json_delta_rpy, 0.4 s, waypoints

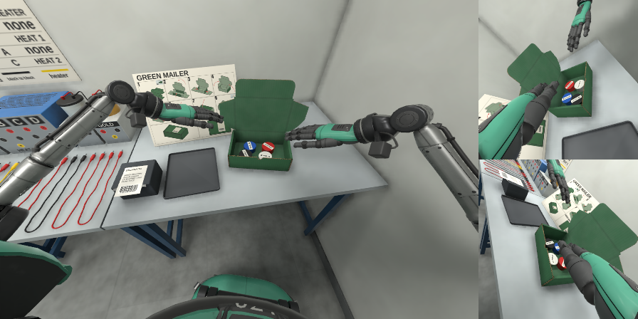R 488 -165 144, 5 8 -100, 53 84 10, 30, tips 55 104 74, 27 144 97, 5 153 102, -18 145 97, -40 123 85. L 512 217 166, 9 -15 -98, -56 81 -17, 29, tips 55 -104 75, 27 -143 96, 4 -153 102, -18 -145 98, -40 -123 85. Base. Head 8 42. Camera 130 12 509, 66 10 -75, 14 -99 -2

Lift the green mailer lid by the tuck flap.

{"right": {"position": {"x": 8.5, "y": 11.3, "z": 10.0}, "rotation": {"roll": 1.5, "pitch": -1.3, "yaw": -3.0}, "grip": 0.32, "thumb": {"thumb_x": 0.9, "thumb_y": -0.5, "thumb_z": 0.1}, "index": {"index_x": -0.1, "index_y": 0.0, "index_z": 0.0}, "middle": {"middle_x": 0.1, "middle_y": -0.1, "middle_z": 0.0}, "ring": {"ring_x": 0.1, "ring_y": -0.8, "ring_z": 0.5}, "little": {"little_x": 0.5, "little_y": -0.3, "little_z": 0.3}}, "left": {"position": {"x": 4.2, "y": -1.4, "z": 2.0}, "rotation": {"roll": -3.8, "pitch": 3.4, "yaw": 3.4}, "grip": 0.31, "thumb": {"thumb_x": 0.2, "thumb_y": 0.8, "thumb_z": -0.1}, "index": {"index_x": -0.1, "index_y": 0.0, "index_z": -0.1}, "middle": {"middle_x": -0.1, "middle_y": 0.0, "middle_z": -0.1}, "little": {"little_x": -0.5, "little_y": 0.0, "little_z": 0.0}}, "base": {"forward": 0.1, "left": -0.1, "turn_left": 0.0}}
